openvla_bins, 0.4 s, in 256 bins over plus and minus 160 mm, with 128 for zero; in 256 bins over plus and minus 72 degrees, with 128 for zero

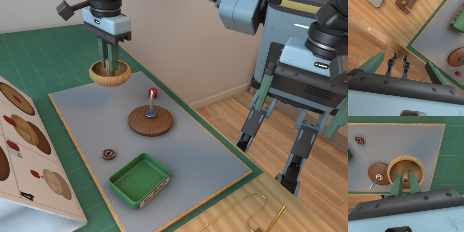R -158 -128 606, -9 78 62, -75 -47 47, 19. L 210 -1 430, -9 77 63, -86 -38 35, 110. Base. Camera 426, 9 -77 -63

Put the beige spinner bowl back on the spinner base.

175 131 97 128 128 128 0 128 128 128 128 128 128 255 128 128 128
